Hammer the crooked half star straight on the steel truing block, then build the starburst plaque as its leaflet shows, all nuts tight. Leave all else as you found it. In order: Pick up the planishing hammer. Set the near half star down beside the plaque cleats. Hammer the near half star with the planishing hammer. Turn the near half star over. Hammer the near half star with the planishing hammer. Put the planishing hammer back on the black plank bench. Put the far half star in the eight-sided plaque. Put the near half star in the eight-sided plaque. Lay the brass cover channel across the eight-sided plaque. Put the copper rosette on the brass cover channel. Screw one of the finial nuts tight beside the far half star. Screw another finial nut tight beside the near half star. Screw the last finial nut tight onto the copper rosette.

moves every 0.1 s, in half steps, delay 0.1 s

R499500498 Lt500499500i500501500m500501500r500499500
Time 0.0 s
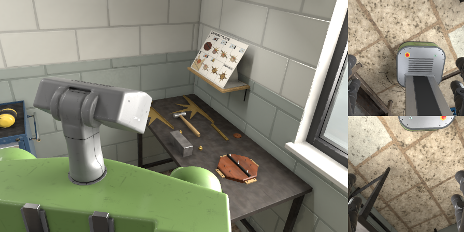C529 R514718428500600500401500510126t518426647i518574647m482574647r482426647e515683357 L436727439500600500599500490126t518574647i518426647m482426647r482574647e416687368

Rt500506500i500494500m500494500r500506500 L492498527500480500500t500494500i500506500m500506500r500494500
Rt500512500i500489500m500489500r500511500 L481498573500450500500t500488500i500512500m500512500r500488500
Rt500511500i500489500m500489500r500511500 L473496605500430500500t500489500i500511500m500511500r500489500e519496594
Rt500509499i500490499m500490499r500510499 L472496617502424499500t500491500i500511500m500511500r500489500e515488600
Rt500506500i500489500m500489500r500511500 L470496617503424501500t500494500i500511500m500511500r500489500e509488603
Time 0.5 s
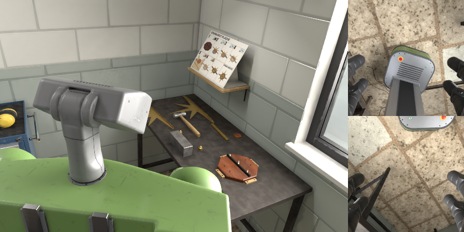C529 R514718428500600500401500510110t518437647i518563647m482563647r482437647e515683357 L433726451500600499598500519110t518563647i518437647m482437647r482563647e418687380

Rt500505500i500489500m500489500r500511500 L471496615503424501500t500495500i500511500m500511500r500489500
Rt500505500i500488500m500488500r500512500 L477494584503442501500t500495500i500511500m500511500r500489500
Rt500507500i500489500m500489500r500511500 L488494538504472500500t500493500i500511500m500511500r500489500
R500498496t500508500i500489500m500489500r500511500 L496498506504492500500t500492500i500511500m500511500r500489500
Rt500508500i500488500m500488500r500512500 Lt500491500i500511500m500511500r500488500
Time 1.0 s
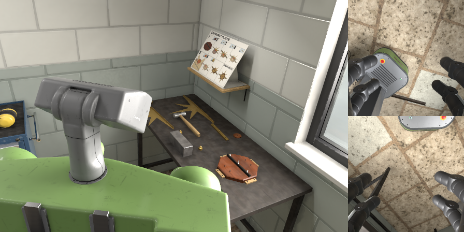C529 R514718429500600500401500510080t518449647i518545647m482545647r482455647e515683356 L427726475500600499574500567080t518551647i518456647m482456647r482544647e420685402

Rt500509500i500490500m500490500r500510500 Lt500491500i500512500m500512500r500488500
Rt500509500i500495500m500495500r500505500 L501498497t500491500i500505500m500505500r500495500
Rt500509500i500497500m500497500r500503500 Lt500491500i500505500m500505500r500495500
Rt500501500i500497500m500497500r500503500 Lt500489500 B503500500
Rt500510498i500483496m500483496r500517496 Lt500491498i500517496m500517496r500483496 B507500500
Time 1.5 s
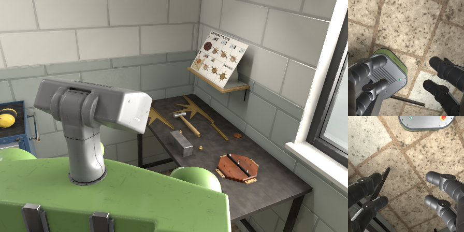C529 R514718429500600500401500510055t518462647i518534647m482534647r482466647e515683357 L427726475500600500574500567054t518537647i518467647m482467647r482532647e420685401

Rt500503500i500499500m500499500r500501500 Lt500498500i500502500m500502500r500499500 B511500500
Rt500506499i500496499m500496499r500504499 Lt500499500 B516500501
Rt500500501i500508501m500508501r500492501 B521500501
Li500497500m500497500 B525500501
Lr500501500 B529501501
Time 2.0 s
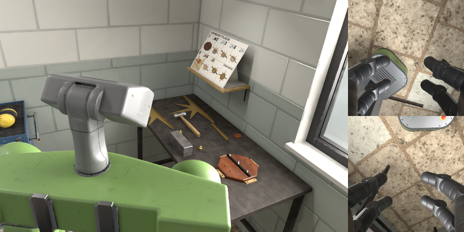C529 R515717435500600500400500510043t518468646i518528646m482528646r482472646e515683363 L428725481500600501574500567044t518531647i518471647m482471647r482530647e420685408

B534501501
B538500501
B541500501
B544501501
B548501501
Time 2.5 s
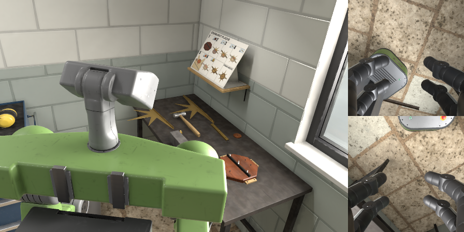C529 R516718455500600500400500510049t518467647i518533646m482533646r482467646e517683382 L429726502500600500574500568045t518530647i518470647m482470647r482531647e422685426

B552500502
B554500502
B556501502
B559501502
B561501502
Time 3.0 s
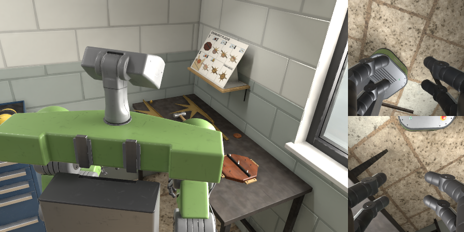C529 R518718484500600500400500509049t518467647i518533646m482533646r482467646e519683409 L431726529500600500573500568045t518530647i518470647m482470647r482531647e424685453

B562500502
B564501502
B565501502
B567501502
B566500502
